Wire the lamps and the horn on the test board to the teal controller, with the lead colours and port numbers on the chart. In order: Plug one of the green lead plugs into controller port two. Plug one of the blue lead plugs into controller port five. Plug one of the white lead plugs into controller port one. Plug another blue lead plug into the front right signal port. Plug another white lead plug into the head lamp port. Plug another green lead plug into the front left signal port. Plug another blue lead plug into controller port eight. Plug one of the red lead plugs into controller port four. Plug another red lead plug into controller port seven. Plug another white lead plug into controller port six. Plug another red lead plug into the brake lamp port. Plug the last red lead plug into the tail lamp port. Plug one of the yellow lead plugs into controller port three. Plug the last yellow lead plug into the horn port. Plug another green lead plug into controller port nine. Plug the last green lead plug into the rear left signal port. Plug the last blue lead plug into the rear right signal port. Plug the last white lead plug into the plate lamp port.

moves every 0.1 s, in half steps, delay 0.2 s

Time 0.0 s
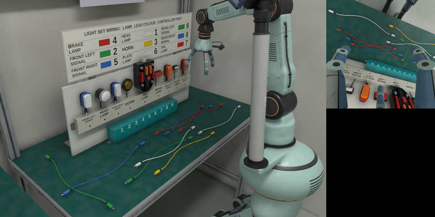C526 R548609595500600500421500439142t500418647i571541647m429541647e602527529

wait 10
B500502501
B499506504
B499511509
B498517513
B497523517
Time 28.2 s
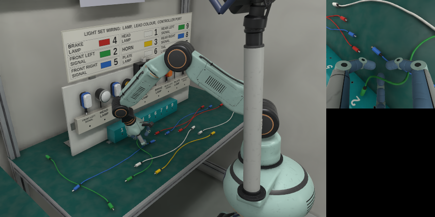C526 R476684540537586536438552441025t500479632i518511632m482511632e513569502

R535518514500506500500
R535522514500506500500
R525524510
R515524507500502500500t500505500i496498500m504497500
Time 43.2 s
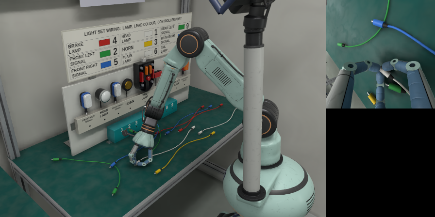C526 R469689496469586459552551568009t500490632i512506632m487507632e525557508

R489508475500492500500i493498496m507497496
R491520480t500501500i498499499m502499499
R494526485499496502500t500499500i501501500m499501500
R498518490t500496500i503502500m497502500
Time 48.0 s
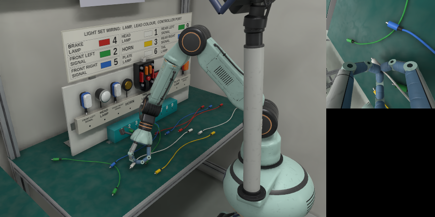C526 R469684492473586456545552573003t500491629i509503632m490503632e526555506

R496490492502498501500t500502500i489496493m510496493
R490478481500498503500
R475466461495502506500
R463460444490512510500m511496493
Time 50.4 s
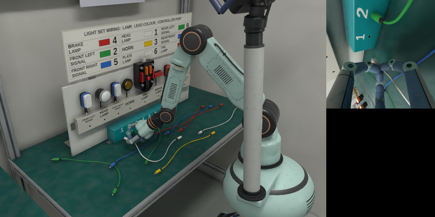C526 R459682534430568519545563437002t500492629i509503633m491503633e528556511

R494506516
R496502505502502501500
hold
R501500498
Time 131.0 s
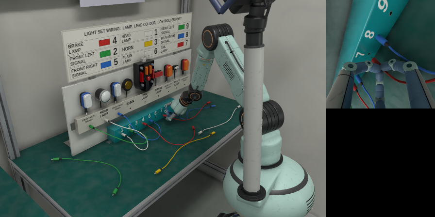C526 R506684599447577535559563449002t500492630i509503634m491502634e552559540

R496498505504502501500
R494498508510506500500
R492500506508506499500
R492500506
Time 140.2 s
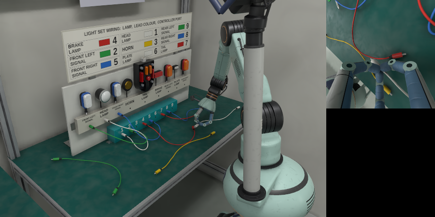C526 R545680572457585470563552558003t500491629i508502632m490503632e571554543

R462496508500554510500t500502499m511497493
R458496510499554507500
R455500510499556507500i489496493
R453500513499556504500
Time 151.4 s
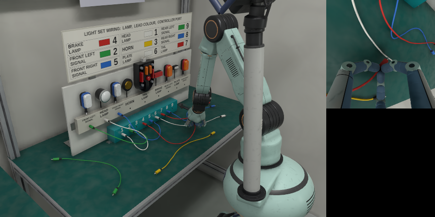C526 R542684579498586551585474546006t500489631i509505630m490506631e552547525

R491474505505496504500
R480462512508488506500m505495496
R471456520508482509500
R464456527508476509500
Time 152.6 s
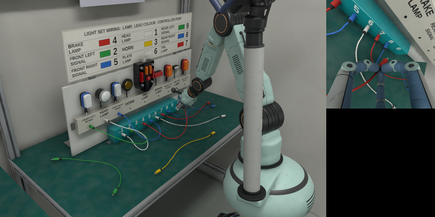C526 R521663594464577553558473577005t500489632i509505630m491506632e560540519

R446480541511468493500
R447490539509476495500
R451496537507484498500
R463502529504490501500
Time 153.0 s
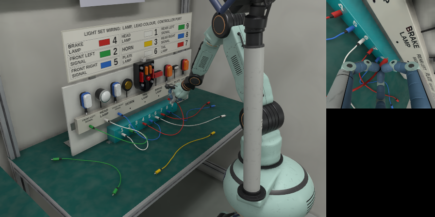C526 R509658602455574549537465586005t500489632i509505630m491506632e559542522

R476504519t500505497i499500500m505494495
R491504508502498501500
R499500502
Ri496498498m506497496
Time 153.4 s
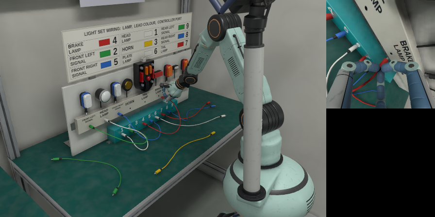C526 R502659607452573548532463587005t500489632i509505630m491506632e556546527

hold
hold
hold
hold
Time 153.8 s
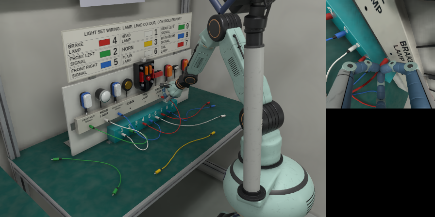C526 R502659608452573548531463587003t500490632i507504629m491506632e555546527

hold
hold
R497500500500498503500
R495500503502496507500
R492498506502494510500
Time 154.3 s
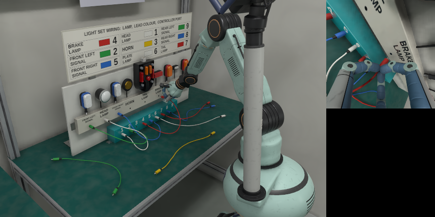C526 R502659608452573548531463587002t500490632i506504629m491507632e555546527

R491498505501494508500
R491500505501496506500
R491500508
R491500508
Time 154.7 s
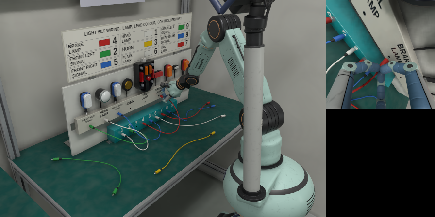C526 R500659609445569547530464588002t500490632i506504629m491507632e556547529

R492500506
R490500510t500505497i498499499m507494495
R487500513t500506497i497498499m509494494
R484500513t500507497
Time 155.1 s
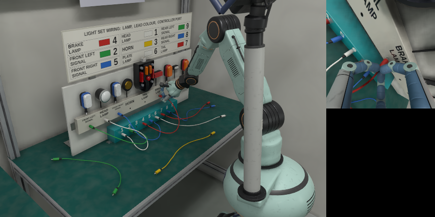C526 R499658610445569547530464588003t500490631i505503628m490506632e555548529

R480500515
R499502502500500500500t500505498i500499500m509494494
R500500497t500502500i503500501m509495494
Rt500502500i500499500m505498498
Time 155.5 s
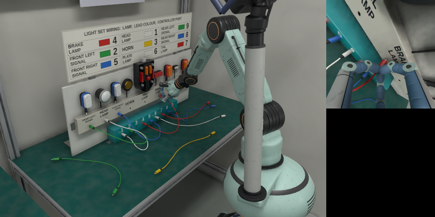C526 R498658611445569547530464588000t500492630i504504629m491505632e555549530

Rt500503499i498498499m505498497
Rm506497496
Rt500504498i496497498
Rt500505498i495497497m507496495
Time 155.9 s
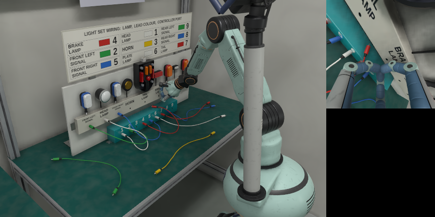C526 R498659610445569547530464588000t500492631i506504630m493504632e555549530

R504500495t500501502i501500503m501500501
R508500491t500503502i498498503m503498501
R508498494t500503501i498498502
Rt500502499i499499500m503498498
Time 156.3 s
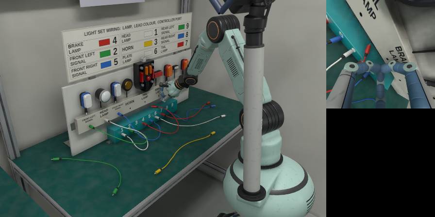C526 R499659610445569547530464588000t500493632i506504631m493504632e555548530

Rt500505497i497497497m506497496
hold
Rm506497496
R499504494498492499500t500501498i499499498m503498497
R500508487498480496500t500493499i506502499m496502498
R500516484497472495500t500487499i511505499m490505498
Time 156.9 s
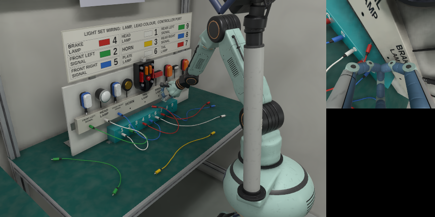C526 R500658609445569547530464588000t500494634i506504633m493504634e556548529

R499524486495470493500t500487501m490506499
R496532489495470493500t500492500i508504501m492505500
R494538492497472495500
R494542495498480496500t500499499
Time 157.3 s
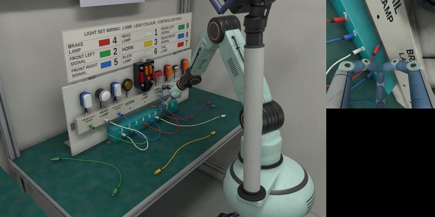C526 R499662606440572535512465593017t500483633i514508632m486508632e556550532

R494540498498490496500t500506499i497499500m503498500
R496530499498496499500i496498500m504497500
R497522500i495498500
R502514501t500504500i496498500m505498500
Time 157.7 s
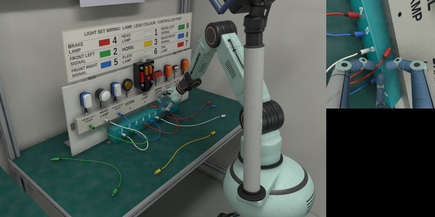C526 R498671604439575524496467594023t500481633i517510633m483510633e555556538

Rt500503500i496498500m505498500
R500500500t500504500i496497500m505498500
Rt500504500i496497500m505497500
Rt500504500i495497500m505497500
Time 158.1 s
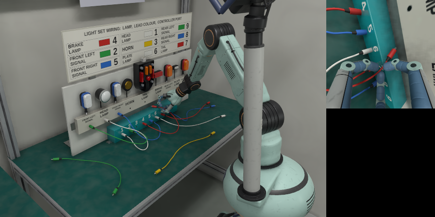C526 R498674605438575523496467594011t500487632i512507633m488507633e554558540

Rt500504501i495498500m505497500
Rt500505500i494497499m505497499
Rt500506499i494497498m504498498
R501496498t500502498i493496498m502499498
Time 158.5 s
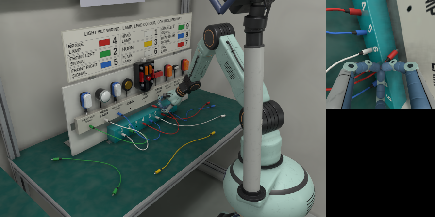C526 R498674604438575523496467594003t500491633i509505634m492505634e554558540

R504490495t500503497i497498497m504497496
R509486492t500506496i493496494m508495494
R513486490t500509494i490494491m511493491
R509492492t500510494i489494491m512492491
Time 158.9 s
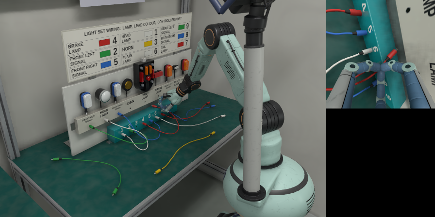C526 R498673604438575523496467594001t500492634i507504635m492505635e554557539

hold
R500500500m511491491
hold
hold
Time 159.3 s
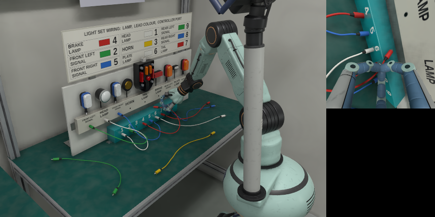C526 R500671602438575523496467594000t500493634i505503633m494506634e556555537

hold
hold
R518490484500502497500
R535480467499502494500
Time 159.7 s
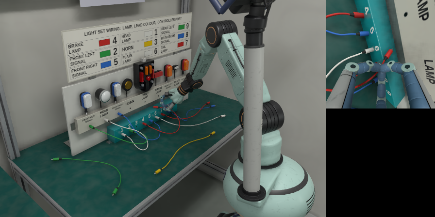C526 R500671602438575523496467594000t500493634i505503633m494506634e556555537

R547478453499506494500
R552484447497510495500
R553492440497514495500
R554500435495518493500
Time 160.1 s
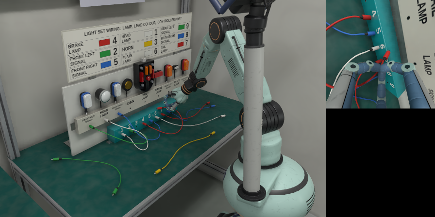C526 R505668598440577524497467594000t500493634i505503633m494506634e559549532

R555514431495522493500t500509493
R552526431496524492500
R545540436496524492500
R539550444495522493500
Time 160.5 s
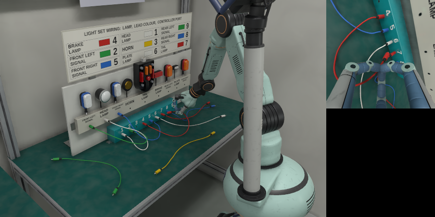C526 R519668582448580530509470595000t500493634i505503633m494506634e562541523

R534558453495516493500
R528558463495510493500
R520556473494506495500
R512550482
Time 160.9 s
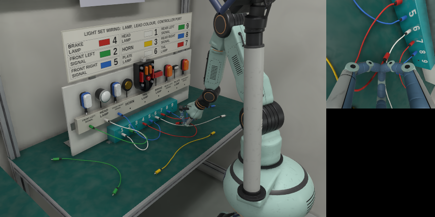C526 R528678570457583535522472593000t500493634i505503633m494506634e560543524

R509540489498502499500
R507526495500500497500
Rt500504495i496498494m506494493
Rt500494498i506503498m496500497
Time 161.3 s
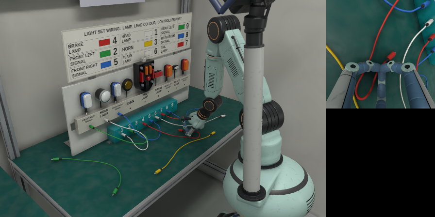C526 R532689565460585534525474593000t500493634i505503633m494506634e556550532

R500500500t500488499i512507500m489504499
Rt500487500i512507501m488504500
Rm489505500
Rm492503500
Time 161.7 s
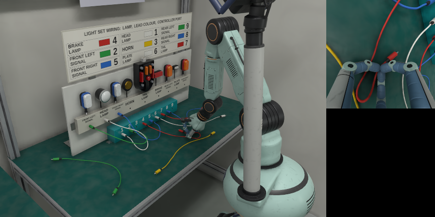C526 R532691565461586534524474593006t500488632i509505631m491507632e555551533

hold
Rt500498500
R498500499m500500501
R498496499t500498501
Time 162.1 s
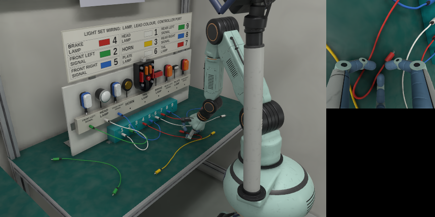C526 R532691565461586534524474593026t500480632i517510633m480512632e555551533

R500488500500496500500t500499501i499500500m499500500
R500480503500492500500t500503499i496498498m503498498
R502476507500484500500t500506497i493496496m506497496
R505476512500478500500t500506497i493496496m507496496
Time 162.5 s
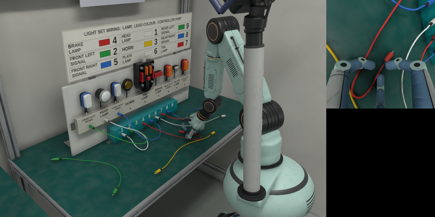C526 R532690565461586534524474594028t500478632i518510633m480512633e556550532

R506482515500480500500t500498501i503502501m501500501
R506490515500484500500
R504496508
Rt500499501
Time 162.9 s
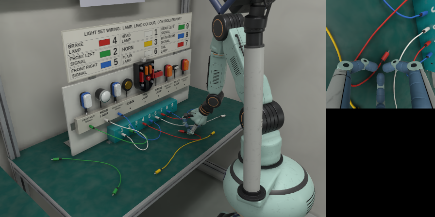C526 R533685567457586528510474596016t500483630i512507630m485509630e560546530

hold
hold
R492504504499490502500
R482510509499478502500
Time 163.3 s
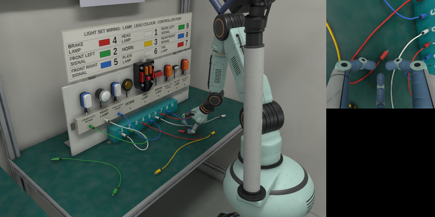C526 R533684568456586526506474596024t500480632i517510632m483510632e562546530

R477518512498474499500
R475522511500476500500
R481524507500482500500
R488522505500488500500t500505500i496498500m504498500
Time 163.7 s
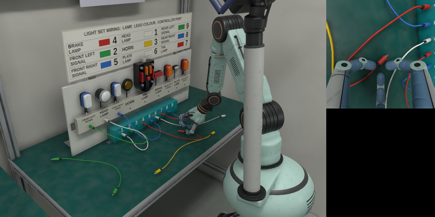C526 R530686569453586520494474596024t500480633i517510632m483510632e561549533

R495518503
R500512500t500505500i496498500m504498500
R500506500t500504500i496497500m504497500
R500504500500500500500t500504500i501500500m504497500
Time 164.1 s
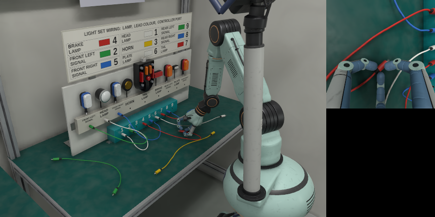C526 R527691570451586515484475595017t500484632i515509632m486509632e559554538

Rt500504500
R500504500t500502500m499500500
Rt500501499i496498499m503498498
Rt500502498i494497498m504497497
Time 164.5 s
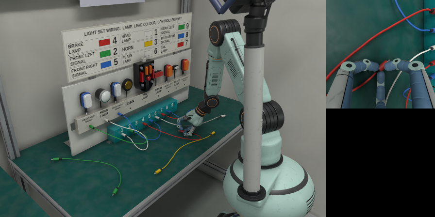C526 R527692570451586515484474595013t500487633i515509632m488507633e559554538

hold
Ri496498499
R500500500i499499500
R500490500
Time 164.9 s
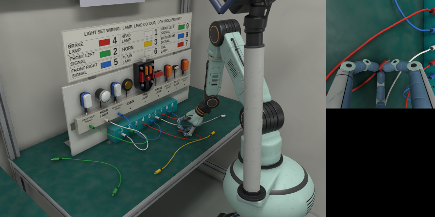C526 R527692570451586515484474595010t500487632i511507630m488507632e559554538

R500470500t500503498i500499501m504497497
R500456500i498498499
R500468500t500502499i498499500m502498499
R500488500t500503499i498499499m503497498
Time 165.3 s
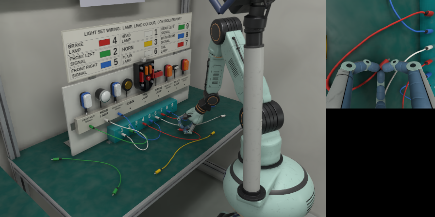C526 R527687571451586515484474595008t500488631i511506631m490506631e560551536

Ri498499499m504497498
Rt500503498i498499499m504496497
Rt500504498i497498499m505496497
hold
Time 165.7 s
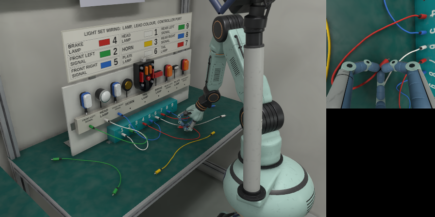C526 R527684571451586515484475595006t500489632i509505630m490506632e561548533

hold
R499490502502500501500m505495496
R495476506503500503500t500505497i498499500m506496496
R489460519506506502500
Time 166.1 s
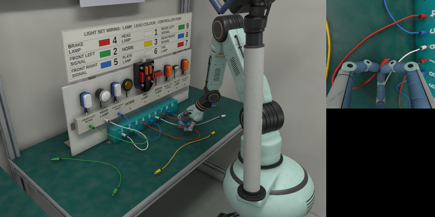C526 R527684571451586515484474595003t500489632i507504629m491506632e561548533

R479448535507512504500
R469442550505520507500
R462438565504528508500
R456440575501532508500
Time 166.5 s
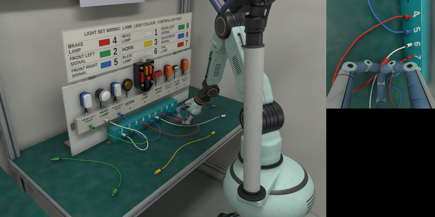C526 R523675576450584522491470595002t500490632i506503629m492507632e562544527

R452446577500532510500
R449456574501528511500
R450466570501524511500t500506497i498499499m507494495
R453480560502516510500t500506496i497498498m508494494
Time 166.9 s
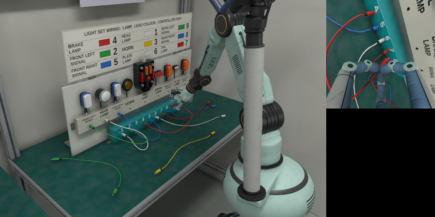C526 R513662593451580534516470594002t500490632i506503629m492507632e561541523

R459492549504508508500t500507496i496498498m509493493
R469502534
R481506520t500506496i497498499m508493494
R490504510t500505497i498499500m507494495
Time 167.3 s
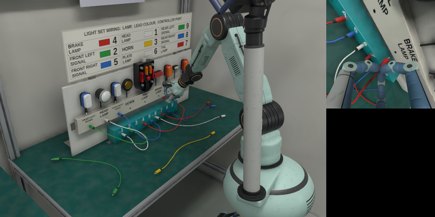C526 R504659605449577540527470592002t500491632i506503629m492507633e558545526

R497500503502500501500
Ri498499499
Rt500506496
hold
